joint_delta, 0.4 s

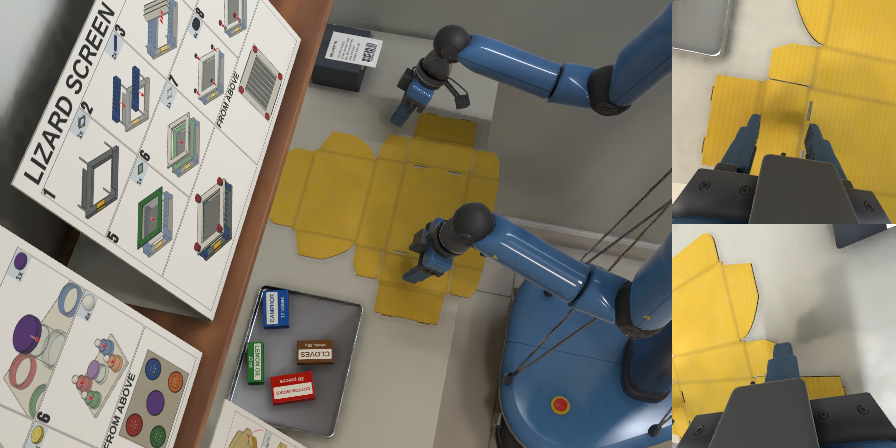R joints 6 11 89 20 -78 1, 594 -195 920, 40 29 -87, -5 -94 -34, 0. L joints -14 -4 109 -6 -81 14, 495 136 925, 42 0 -91, 0 -100 0, 56. Torso joints 777. Base. Camera 428 880 2506, 13 -44 -89, -97 -23 -3

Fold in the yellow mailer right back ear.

R562550386673508477501 L353412585443481642500 B500500500
